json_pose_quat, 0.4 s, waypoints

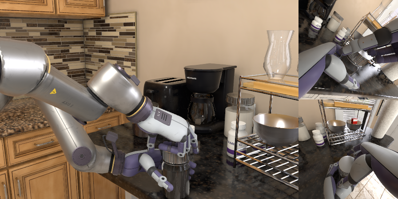R 592 -34 122, 28 38 -88, 79 -62 -1, 61, tips 16 -5 137, 28 108 139, 5 37 98, -11 30 88. L 603 -50 55, 49 -83 -27, -86 -50 -1, 99, tips 16 6 137, 28 -108 138, 6 -110 138, -17 -109 134. Camera 253 -624 413, 41 88 -23, 91 -42 0
{"right": {"position": [0.592, -0.034, 0.122], "rotation": [0.113, -0.873, -0.422, -0.215], "gripper": 0.061, "thumb": [0.016, -0.005, 0.137], "index": [0.028, 0.108, 0.139], "middle": [0.005, 0.037, 0.098], "ring": [-0.011, 0.030, 0.088]}, "left": {"position": [0.603, -0.050, 0.055], "rotation": [0.298, 0.688, -0.401, 0.527], "gripper": 0.099, "thumb": [0.016, 0.006, 0.137], "index": [0.028, -0.108, 0.138], "middle": [0.006, -0.110, 0.138], "ring": [-0.017, -0.109, 0.134]}}

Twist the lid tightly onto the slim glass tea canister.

{"right": {"position": [0.589, -0.038, 0.128], "rotation": [0.131, -0.826, -0.511, -0.199], "thumb": [0.017, -0.005, 0.137], "index": [0.028, 0.107, 0.138], "ring": [-0.011, 0.030, 0.087]}, "left": {"position": [0.615, -0.069, 0.053], "rotation": [0.323, 0.653, -0.380, 0.570], "gripper": 0.098, "middle": [0.005, -0.110, 0.138], "ring": [-0.017, -0.110, 0.134]}}
